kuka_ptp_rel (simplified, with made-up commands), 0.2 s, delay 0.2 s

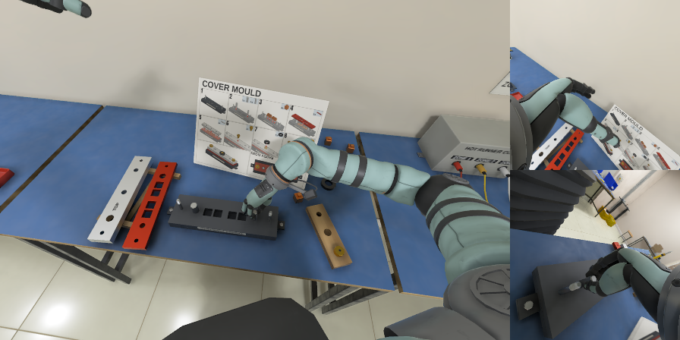R joints 43 53 -49 109 -108 72 107, 388 -112 58, 2 8 -100, -19 98 7, 5, tips 12 30 104, 20 47 105, 6 47 105. L joints 107 78 -54 127 98 -86 162, 460 99 511, 41 -75 -52, -86 -51 7, 81, tips 13 10 103, 18 -89 104, 3 -89 105. Torso joints 259. Base. Head -16 45. Camera 126 -22 581, 60 -19 -77, -27 -96 3

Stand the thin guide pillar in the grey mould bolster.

R: PTP_REL {A1 -0.18, A2 -0.03, A3 -0.07, A4 -0.06, A5 -0.05, A6 -0.15, A7 -0.10}
R: GRIP(0.0)
